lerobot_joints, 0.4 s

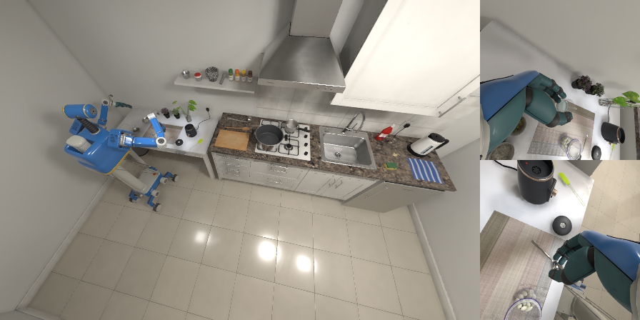R joints 31 63 -23 121 72 -111 151, 471 -266 187, 14 51 -85, -17 -83 -53, 21, tips 15 29 124, 23 65 125, 6 65 125. L joints 27 37 7 112 69 -90 101, 575 189 314, 13 -95 -29, -66 -30 69, 31, tips 15 -24 124, 24 -70 126, 6 -70 125. Torso joints 622. Base. Camera -448 -1580 1569, 50 19 -85, 33 -94 -2
{"right_j1.pos": 31.1, "right_j2.pos": 63.4, "right_j3.pos": -22.9, "right_j4.pos": 121.2, "right_j5.pos": 71.8, "right_j6.pos": -111.2, "right_j7.pos": 150.9, "right_grip.pos": 22, "right_thumb_x.pos": 15.1, "right_thumb_y.pos": 28.8, "right_thumb_z.pos": 124.3, "right_index_x.pos": 23.4, "right_index_y.pos": 64.8, "right_index_z.pos": 125.0, "right_middle_x.pos": 6.0, "right_middle_y.pos": 64.8, "right_middle_z.pos": 125.0, "left_j1.pos": 26.6, "left_j2.pos": 37.3, "left_j3.pos": 7.2, "left_j4.pos": 112.5, "left_j5.pos": 69.2, "left_j6.pos": -89.9, "left_j7.pos": 100.6, "left_grip.pos": 32, "left_thumb_x.pos": 15.1, "left_thumb_y.pos": -23.6, "left_thumb_z.pos": 124.0, "left_index_x.pos": 23.9, "left_index_y.pos": -69.7, "left_index_z.pos": 125.6, "left_middle_x.pos": 6.3, "left_middle_y.pos": -69.7, "left_middle_z.pos": 124.9, "t1.pos": 622.1, "forward.pos": 0.0, "left.pos": 0.0, "turn_left.pos": 0.0}

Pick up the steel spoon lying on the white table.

{"right_j1.pos": 33.8, "right_j2.pos": 67.8, "right_j3.pos": -37.2, "right_j4.pos": 113.0, "right_j5.pos": 77.5, "right_j6.pos": -102.6, "right_j7.pos": 151.9, "right_grip.pos": 22, "right_thumb_x.pos": 14.8, "right_thumb_y.pos": 28.9, "right_thumb_z.pos": 123.8, "right_index_x.pos": 23.4, "right_index_y.pos": 65.1, "right_index_z.pos": 125.1, "right_middle_x.pos": 6.0, "right_middle_y.pos": 65.1, "right_middle_z.pos": 125.1, "left_j1.pos": 26.5, "left_j2.pos": 32.2, "left_j3.pos": 4.3, "left_j4.pos": 99.4, "left_j5.pos": 76.3, "left_j6.pos": -90.6, "left_j7.pos": 95.4, "left_grip.pos": 33, "left_thumb_x.pos": 15.3, "left_thumb_y.pos": -23.4, "left_thumb_z.pos": 124.1, "left_index_x.pos": 23.9, "left_index_y.pos": -69.9, "left_index_z.pos": 124.9, "left_middle_x.pos": 6.1, "left_middle_y.pos": -69.5, "left_middle_z.pos": 124.9, "t1.pos": 622.0, "forward.pos": 0.0, "left.pos": 0.0, "turn_left.pos": 0.0}
